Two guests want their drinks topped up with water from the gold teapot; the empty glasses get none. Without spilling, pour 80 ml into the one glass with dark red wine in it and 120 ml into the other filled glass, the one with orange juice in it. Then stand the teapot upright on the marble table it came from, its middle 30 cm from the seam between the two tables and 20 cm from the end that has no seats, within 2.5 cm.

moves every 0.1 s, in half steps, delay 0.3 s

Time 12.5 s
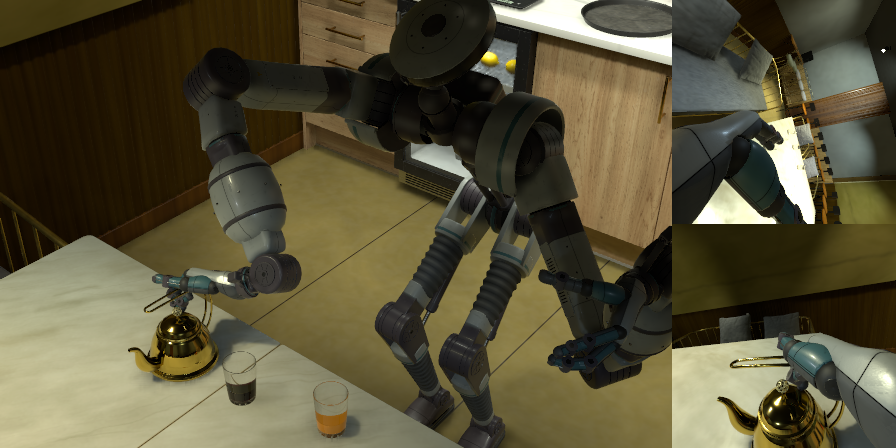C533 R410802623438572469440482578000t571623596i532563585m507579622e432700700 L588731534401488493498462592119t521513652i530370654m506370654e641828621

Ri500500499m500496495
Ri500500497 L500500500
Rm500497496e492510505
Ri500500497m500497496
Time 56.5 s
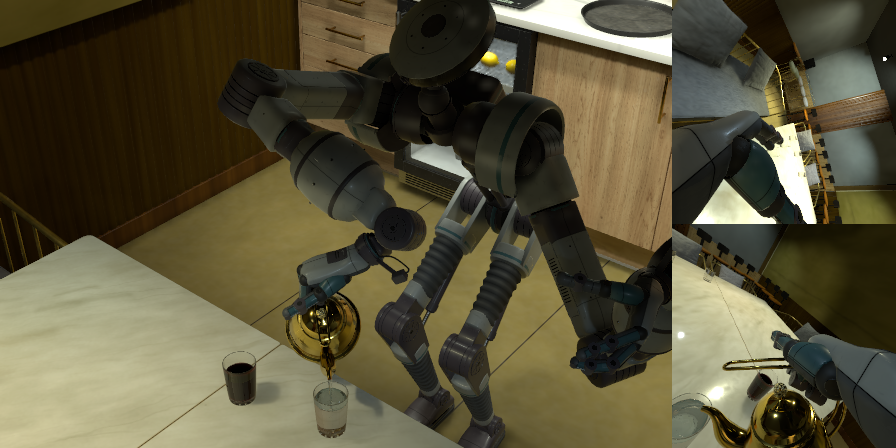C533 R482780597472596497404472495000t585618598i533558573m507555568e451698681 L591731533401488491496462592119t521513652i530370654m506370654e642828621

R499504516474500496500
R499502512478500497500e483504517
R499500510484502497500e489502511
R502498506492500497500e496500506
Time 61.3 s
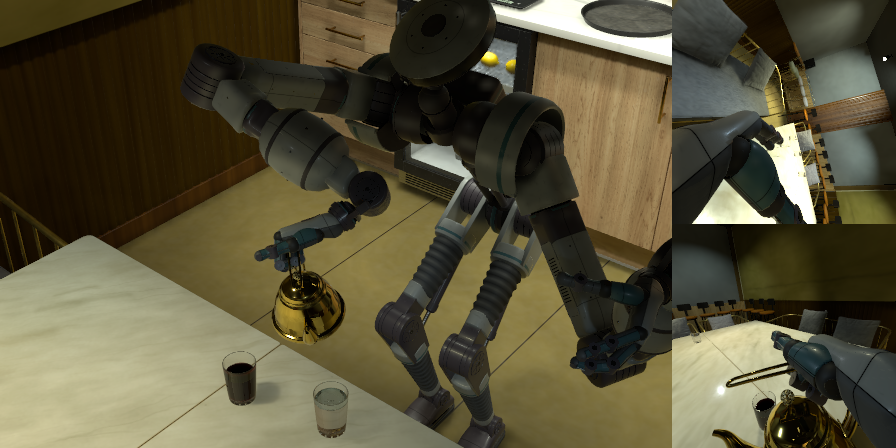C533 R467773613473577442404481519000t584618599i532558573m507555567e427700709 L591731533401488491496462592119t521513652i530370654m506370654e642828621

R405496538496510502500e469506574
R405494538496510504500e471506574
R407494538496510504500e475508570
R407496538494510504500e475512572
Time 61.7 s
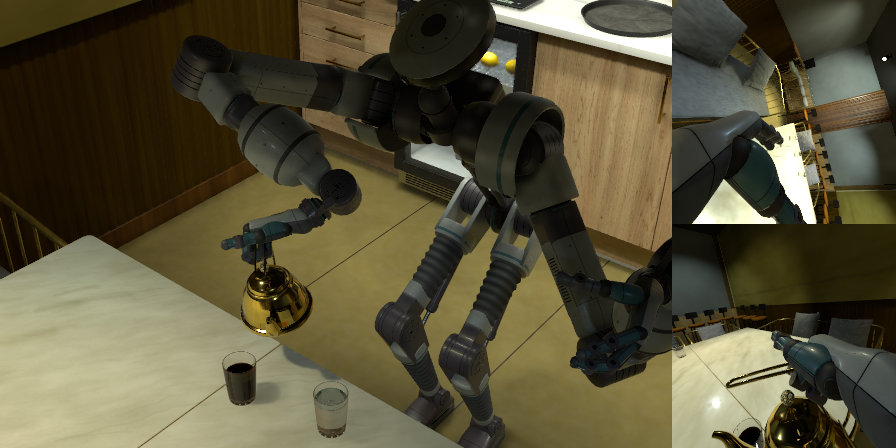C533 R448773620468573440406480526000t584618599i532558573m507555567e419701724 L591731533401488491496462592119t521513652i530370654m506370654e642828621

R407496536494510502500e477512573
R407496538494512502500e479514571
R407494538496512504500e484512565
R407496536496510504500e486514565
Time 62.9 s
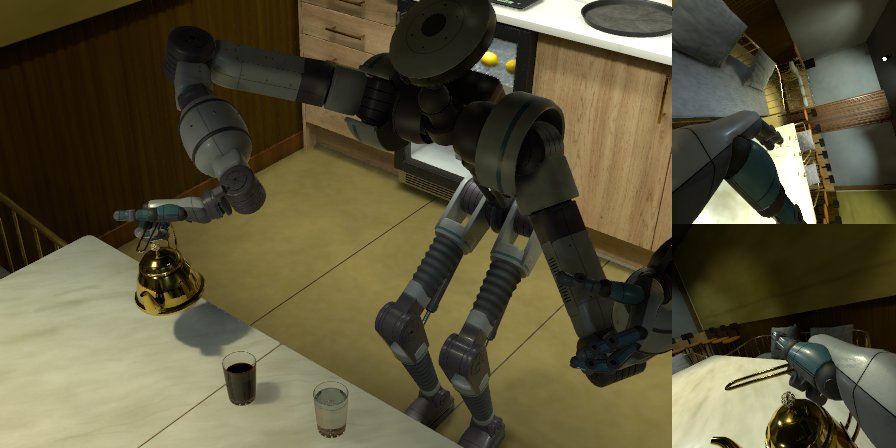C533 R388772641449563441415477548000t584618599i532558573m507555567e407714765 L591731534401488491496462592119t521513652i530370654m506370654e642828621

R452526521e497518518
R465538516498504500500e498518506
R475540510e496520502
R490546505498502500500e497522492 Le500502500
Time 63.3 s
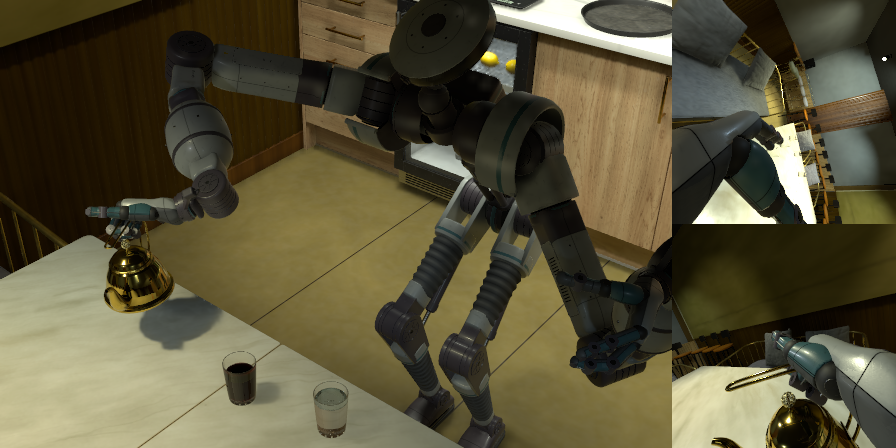C533 R372777647445560443419476553000t584618599i532558573m507555567e407718770 L591731533401488491496462592119t521513652i530370654m506370654e642828622

R496540502e497516492
R504542502e497520490
R502528500e499510492
R502520502
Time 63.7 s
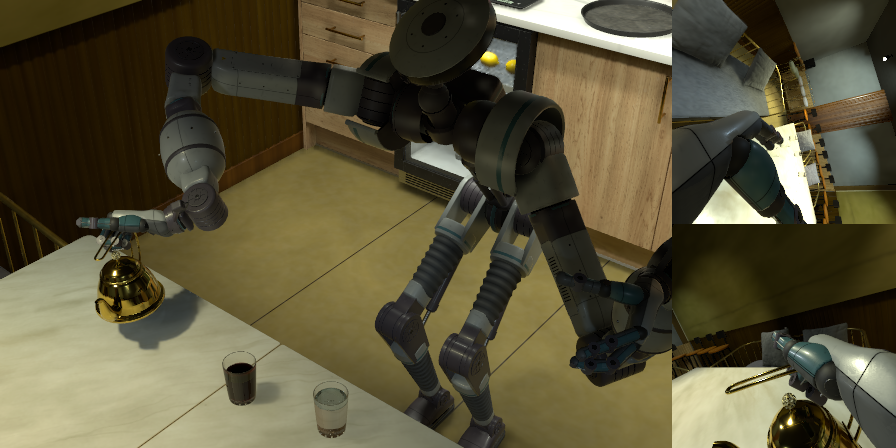C533 R369785648443559443420476555000t584618599i532558573m507555567e406722769 L591731534401488491496462592119t521514652i530370654m506370654e642828621

R502516502
hold
hold
hold
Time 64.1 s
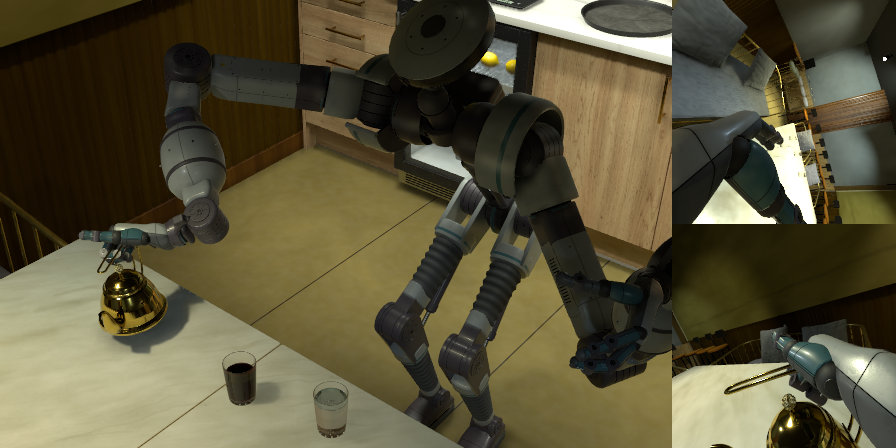C533 R369791648443559443420476555000t584618599i532557573m507555567e405724767 L591731533401488491496462592119t521514652i530370654m506370654e642828621

hold
hold
R496502500
R488508499
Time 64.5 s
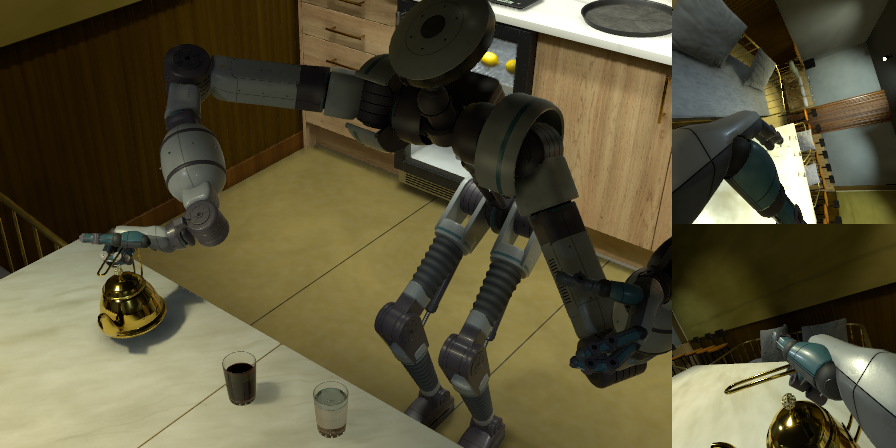C533 R369792648443559443420476555000t584618599i532557573m507555567e405724767 L591731533401488491496462592119t521514652i530370654m506370654e642828621

R482514499
R478516499498500498500
R484516499
R492514499
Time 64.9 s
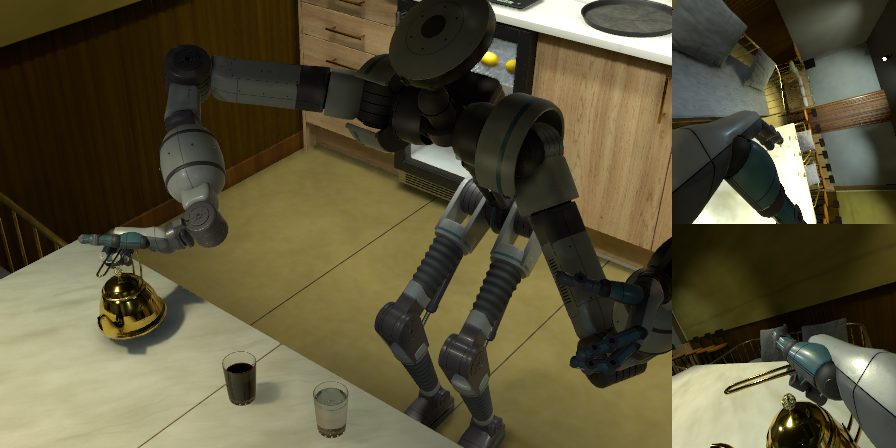C533 R366794648443559443420476555000t584618599i532557573m507555567e405725767 L591731533401488491496462592119t521514652i530370654m506370654e642828621

R502510500500500502500
R508508501500500506500
R514506503499500508500e499494478
R514504503499500510500e504484474
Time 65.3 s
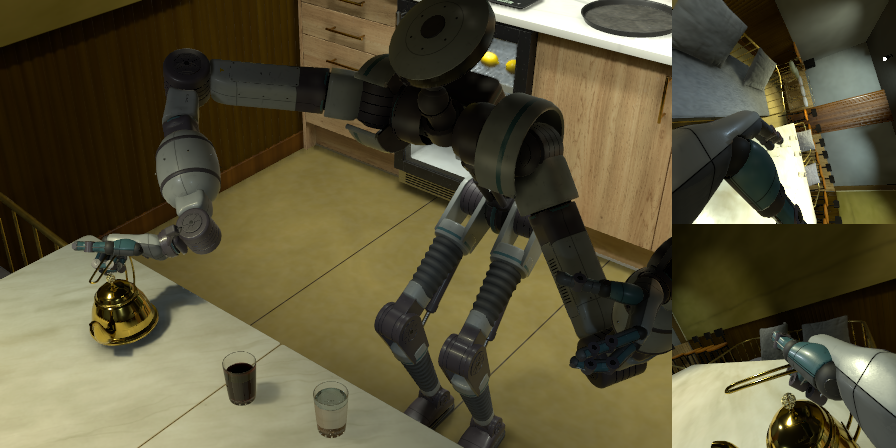C533 R364798648443559442420476555000t584618599i532558573m507555567e405727766 L591731533401488491496462592119t521514652i530370654m506370654e642828621

R512502501499500510500e504478474
R508502501500500506500e504478474 Le500500500
R504500500e503484486
Re502490494
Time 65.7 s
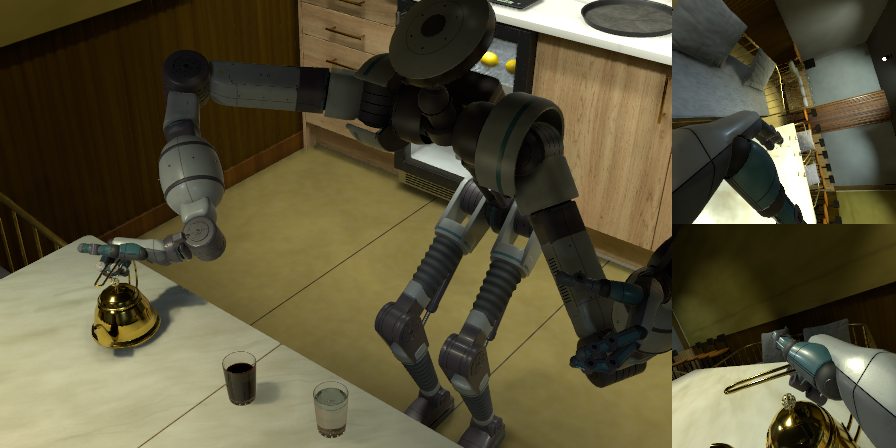C533 R366799648439553442422470555000t584618599i532557572m507555567e405725761 L591731534401488491496462592119t521514652i530370654m506370654e642828621

hold
hold
R500498500
hold
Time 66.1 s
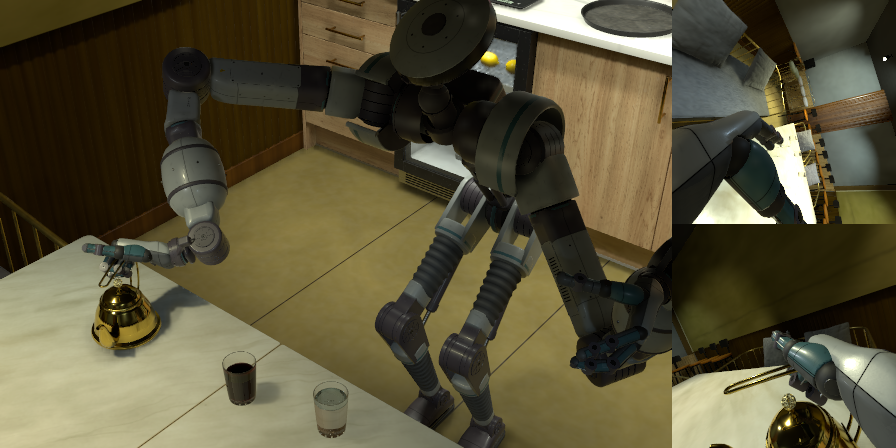C533 R367799648438552442423469555000t584618599i532557572m507555567e406723759 L591731534401488491496462592119t521514652i530370654m506370654e642828621

hold
hold
R502496500500500498500
hold
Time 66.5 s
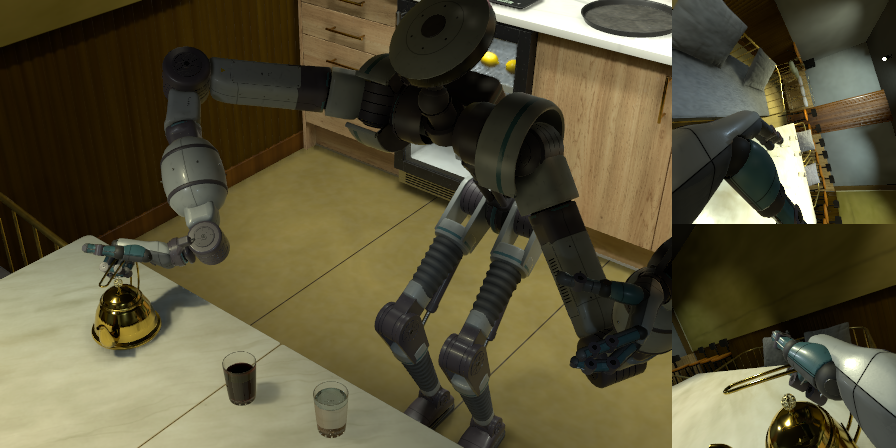C533 R367799648438553442422469555000t584618599i532557572m507555567e406723759 L591731534401488491496462592119t521514652i530370654m506370654e642828621

hold
R500498502
Rm500502497
R500500500500500500500t499500500i500500503m500499504
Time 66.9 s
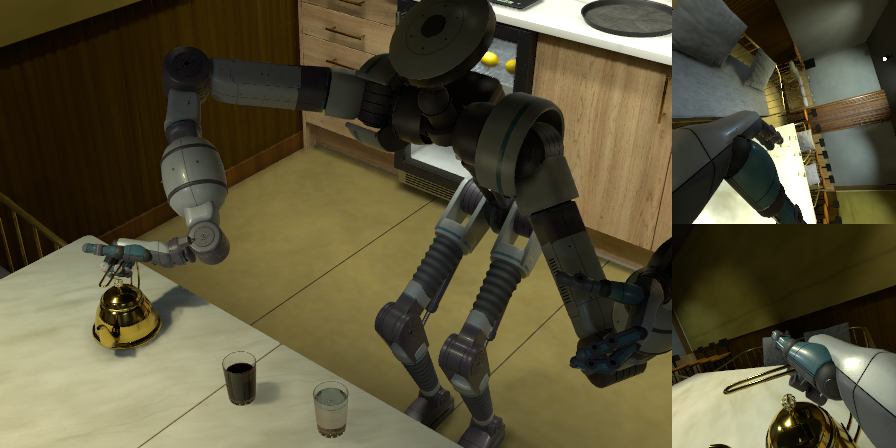C533 R367799648438553442422469555000t584618599i532557572m507555567e406723759 L591731533401488491496462592119t521514652i530370654m506370654e642828621

Ri499504528m500501532
Ri500531553m500527562
Ri501540549m500544560
Rm500543536
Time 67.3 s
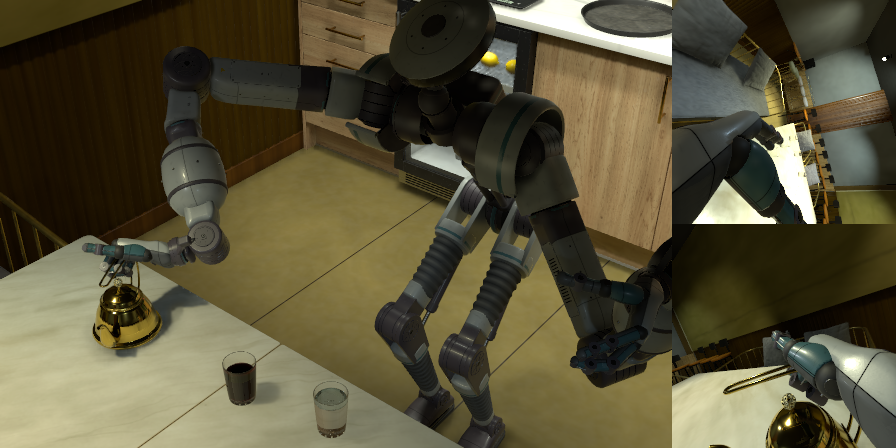C533 R367799648437553442423468555000t583618599i532556579m507552575e406723759 L591731534401488491496462592119t521514652i530370654m506370654e642828621

Ri501516507m500524512
Ri500509502m500515504
hold
hold
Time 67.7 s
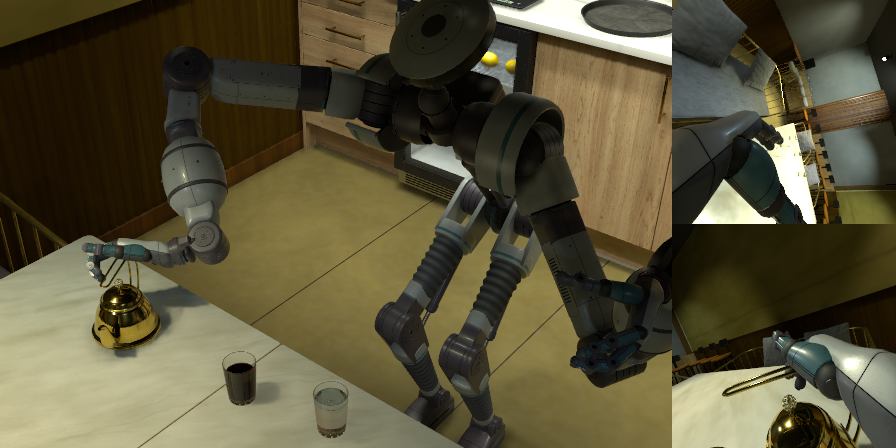C533 R367799648438553442422469555000t583618598i533594628m507594635e406723759 L591731534401488491496462592119t521514652i530370654m506370654e642828621

hold
hold
hold
R500502500498500502500
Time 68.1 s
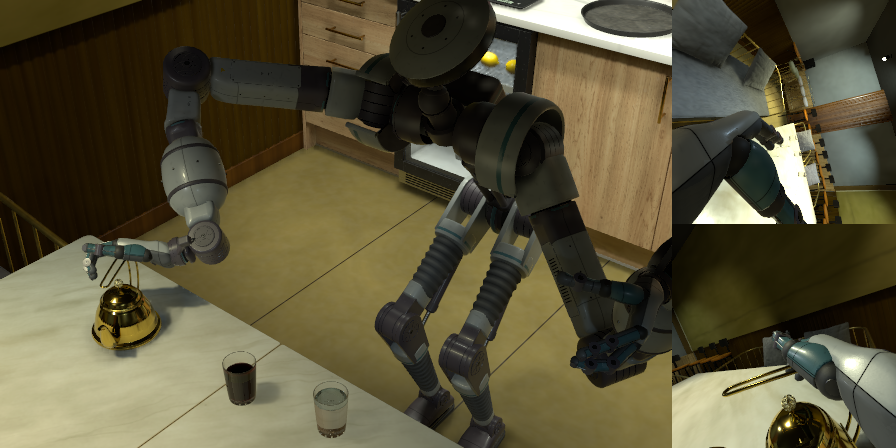C533 R367799648438553442422469555000t583618598i533600629m507605637e406723759 L591731534401488491496462592119t521514652i530370654m506370654e642828621

hold
hold
R498502498t500501500
R496502500
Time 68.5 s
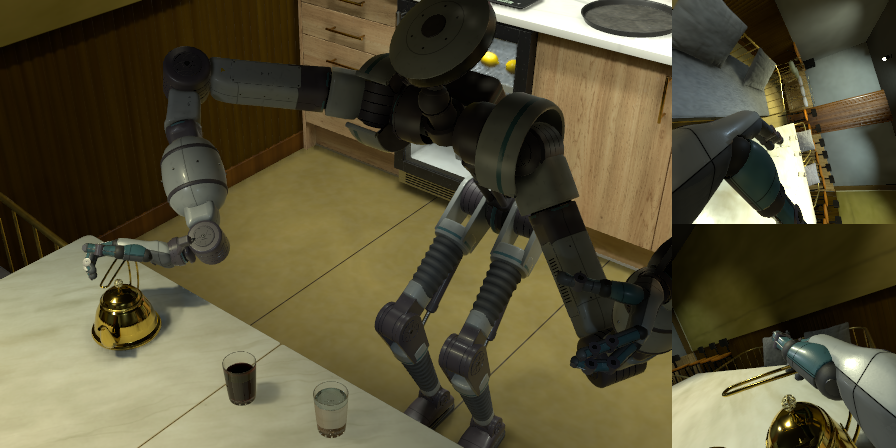C533 R367799648438552442423469555000t583618598i533601629m507605637e406723759 L591731534401488491496462592119t521514652i530370654m506370654e642828621

R494500504
R491498507t501500500
R491496511t500500499
R493490518t501499500
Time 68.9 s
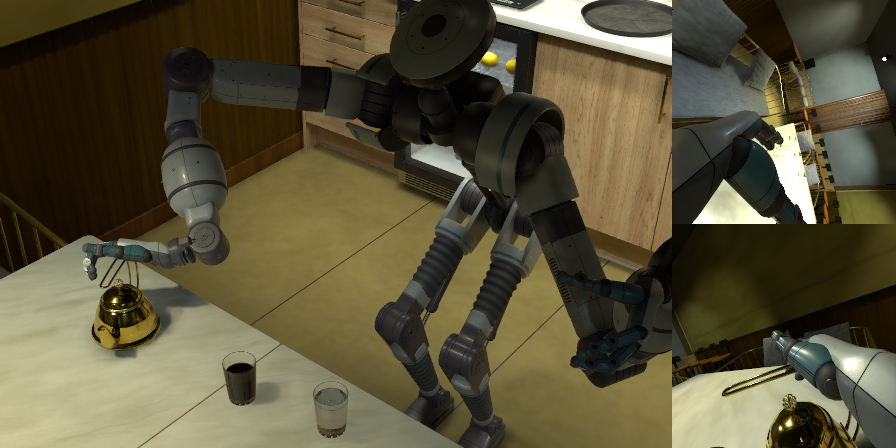C533 R367799648438552442423469555000t584618599i533601629m507605637e406723759 L591731534401488491496462592119t521514652i530370654m506370654e642828621

R496484524t498500500e502482526
R502478528t499500500e504478528
R512472531e504480536
R518470533e503486542
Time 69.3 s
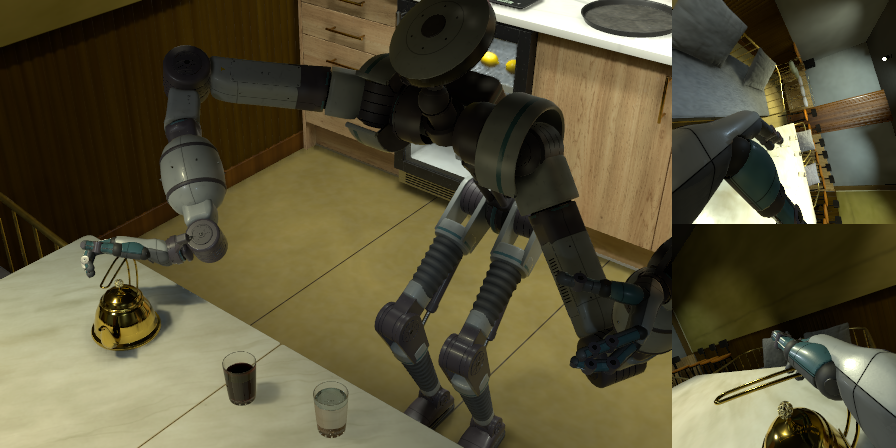C533 R365798651437552442423469555000t585618598i533601629m507605637e406722763 L591731533401488491496462592119t521514652i530370654m506370654e642828621

R524464538e505484544
R527464540e507484549
R525456542
R521448542
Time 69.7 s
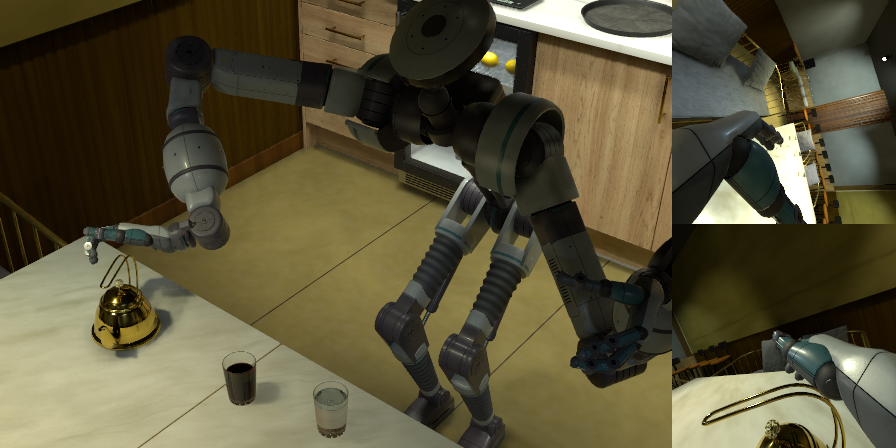C533 R368792657437552442423469555000t583618598i533601629m507605637e407718771 L591731534401488491496462592119t521514652i530370654m506370654e642828621

R517442543e509504575
R513440541e509516577
R508446537e509520571
R506456528e508520557
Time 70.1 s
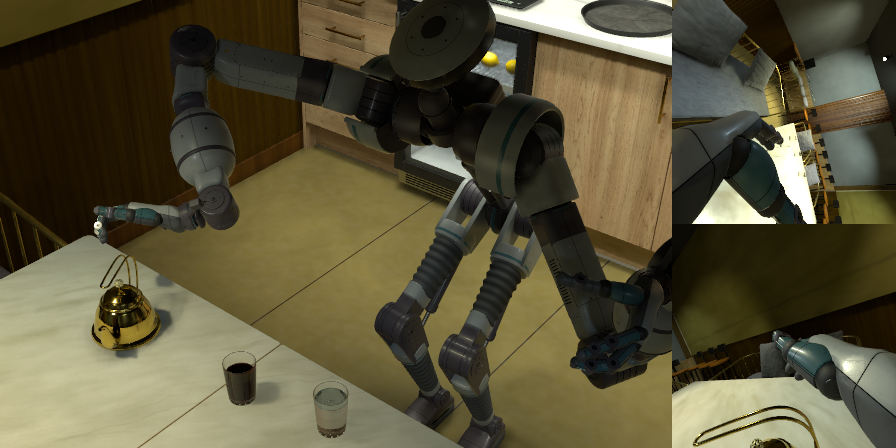C533 R372782666437552442423469555000t583618598i533601629m507605637e408716784 L591731533401488491496462592119t521514652i530370654m506370654e642828621

R505466520e507518543
R501476514
hold
R500496500
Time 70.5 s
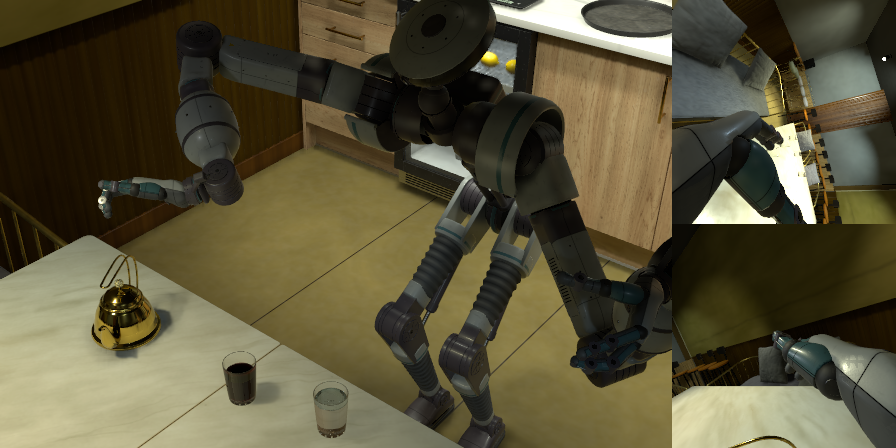C533 R374771673437552442423469555000t583618598i533601629m507605637e410720796 L591731534401488491496462592119t521514652i530370654m506370654e642828621

hold
hold
hold
hold
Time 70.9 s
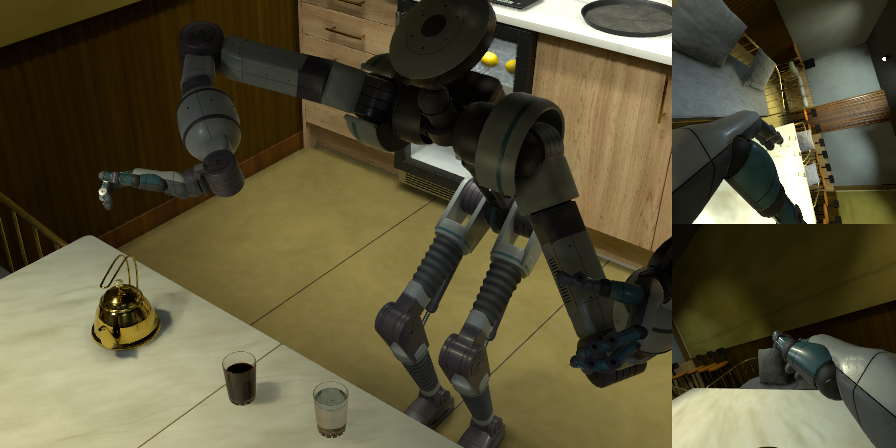C533 R374770674437552442423469555000t583618598i533601629m507605637e410721797 L591731534401488491496462592119t521514652i530370654m506370654e642828621

hold
hold
hold
hold
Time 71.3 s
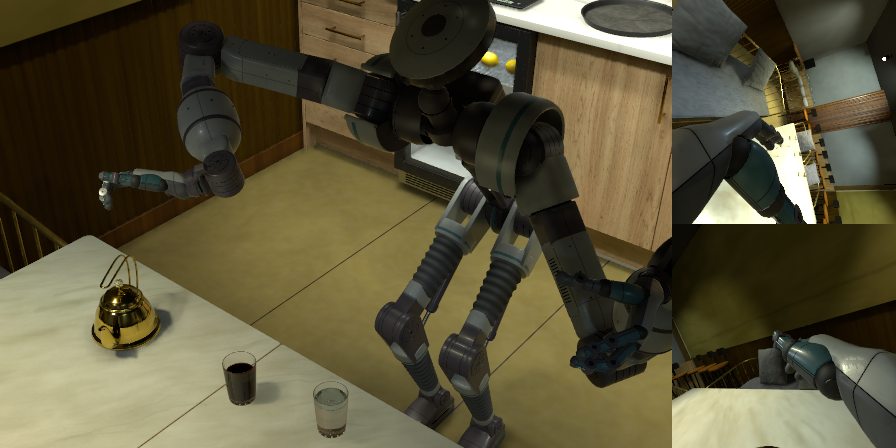C533 R374770674437552442423469555000t583618598i533601629m507605637e410721797 L591731534401488491496462592119t521514652i530370654m506370654e642828621

hold
hold
hold
hold
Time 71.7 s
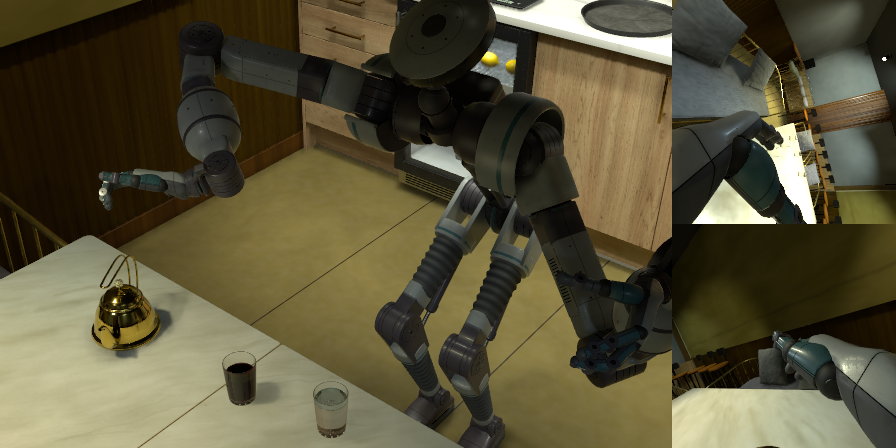C533 R374770674437552442423469555000t583618598i533601629m507605637e410721797 L591731534401488491496462592119t521514652i530370654m506370654e642828621

hold
hold
hold
hold
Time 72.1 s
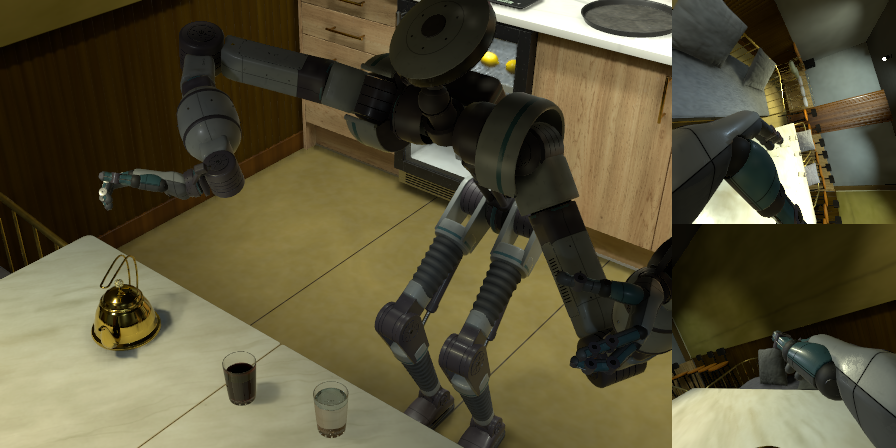C533 R374770674437552442423469555000t583618598i533601629m507605637e410721797 L591731534401488491496462592119t521514652i530370654m506370654e642828621

hold
hold
hold
hold
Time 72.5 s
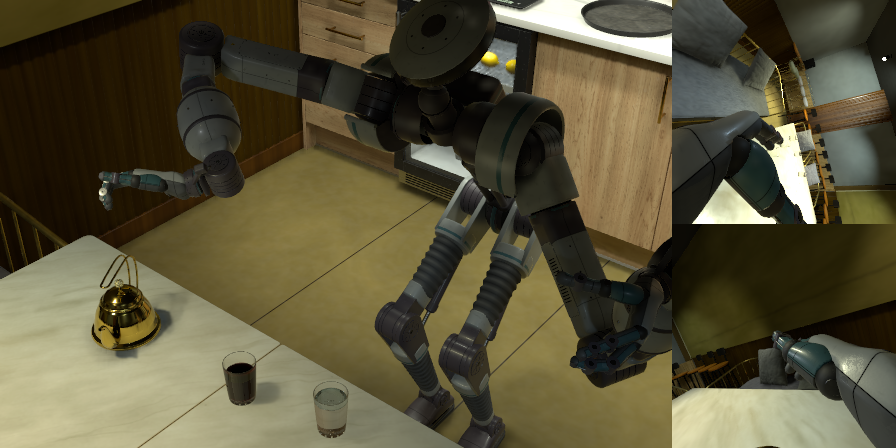C533 R374770674437552442423469555000t583618598i533601629m507605637e410721797 L591731534401488491496462592119t521514652i530370654m506370654e642828621

done
